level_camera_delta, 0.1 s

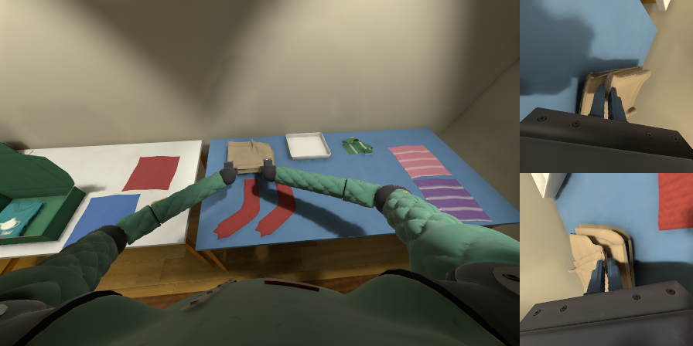R 41 819 693, -7 63 77, 5 77 -63, 7. L -175 818 673, -7 63 77, -6 -77 63, 8. Base. Camera 1667, 0 79 61, 100 0 0

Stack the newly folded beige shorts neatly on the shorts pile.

R500502500499500500497 L500503500499500500497 B500500500
